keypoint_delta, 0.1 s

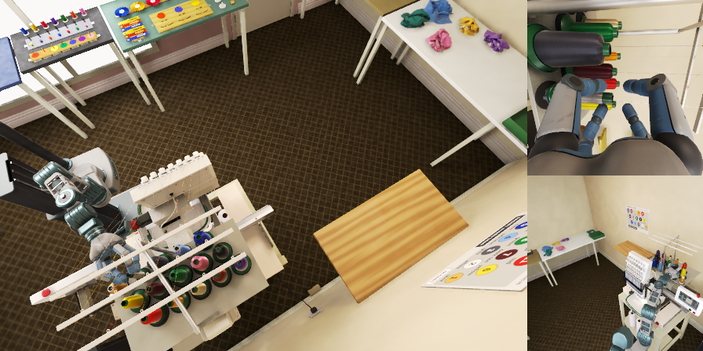R -448 916 17, 68 16 -72, -45 -69 -57, 45, tips 0 -32 158, 32 0 157, 0 32 157, -33 0 157. Base. Camera 1338, 1 93 38, 100 -1 0

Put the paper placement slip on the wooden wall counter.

R499478502t500500500i501500500m500501500r499500500 B500500500
